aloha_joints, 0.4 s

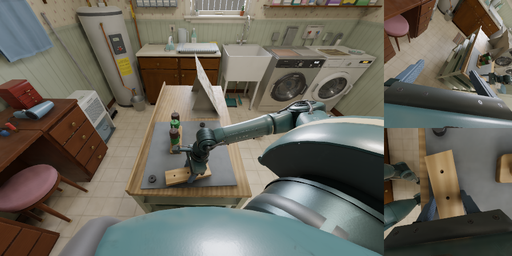R joints 51 62 -85 122 -120 59 -8, 346 -185 31, 11 28 -96, 94 -33 1, 58. L joints -14 55 58 123 -83 93 9, 355 413 346, 65 -41 -64, -23 -91 35, 110. Torso joints 480. Base. Head -32 44. Camera 99 -44 572, 60 -38 -70, -54 -84 0
[-0.253, 0.966, 1.017, 2.152, -1.450, 1.616, 0.160, 1.00, 0.894, 1.076, -1.476, 2.130, -2.086, 1.025, -0.141, 0.53, 0.480, 0.000, 0.000, 0.000, -0.566, 0.771]

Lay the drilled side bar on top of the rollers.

[-0.253, 0.966, 1.017, 2.152, -1.450, 1.616, 0.160, 1.00, 0.977, 1.140, -1.384, 2.241, -1.998, 1.145, 0.008, 0.42, 0.480, 0.000, 0.000, 0.000, -0.565, 0.771]
